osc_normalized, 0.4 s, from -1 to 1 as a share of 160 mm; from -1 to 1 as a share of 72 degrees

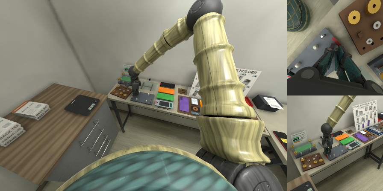R 748 -162 40, 1 1 -100, 100 -8 1, 10. Base. Head -19 46. Camera 126 -27 665, 66 -23 -72, -33 -95 0

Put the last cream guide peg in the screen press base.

[0.000, -0.001, 0.023, -0.002, -0.001, 0.000, 0.63, 0.000, 0.000, 0.000, 0.000, 0.000]
